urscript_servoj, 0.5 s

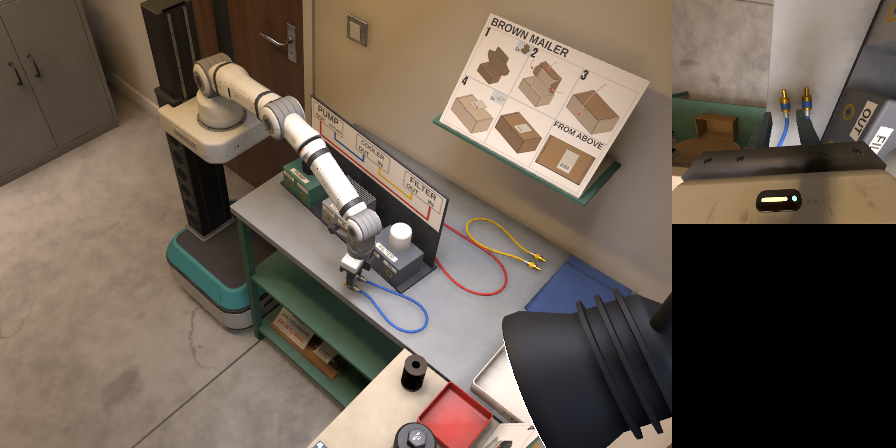R joints 10 73 40 -1 72 -21, 780 -137 68, -8 -1 -100, -20 98 0, 34. Torso joints 564. Base. Camera 1383 -903 1374, -44 50 -75, 73 68 2
servoj([0.1809, 1.2655, 0.7005, -0.0253, 1.2480, -0.3748])
rq_move(175)
set_torso([0.564])
set_base([0.000, 0.000, 0.0000])

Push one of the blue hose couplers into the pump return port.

servoj([0.1783, 1.2997, 0.7068, -0.0256, 1.2075, -0.3717])
